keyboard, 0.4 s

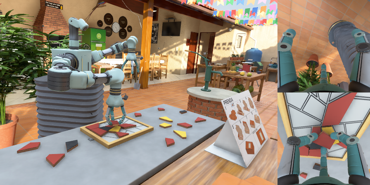R -107 394 970, 0 100 -1, 42 0 -91, 39, tips 0 -26 146, 24 14 147, -25 14 146. L -55 201 1604, 0 100 0, 19 0 -98, 142, tips 0 82 147, 71 -41 147, -71 -41 147. Base. Camera 454, 1 23 97, 100 -6 0

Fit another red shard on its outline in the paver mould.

R> d14 f5 w46 q2 x15
